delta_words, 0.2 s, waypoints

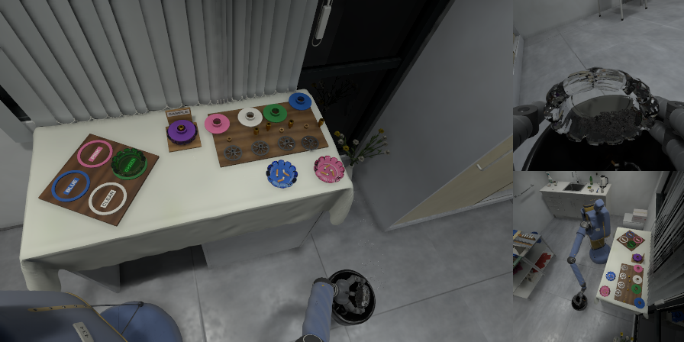R 632 1547 221, 87 48 -4, -19 26 -95, 115, tips 0 -69 177, 15 66 178, -15 71 178. Base. Camera 1908, 6 86 51, 100 -7 0

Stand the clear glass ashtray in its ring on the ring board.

R left 17 up 9 away 4 tipnear 6 ccw 2 tipright 16 close 16t500516501i500485501m500488501
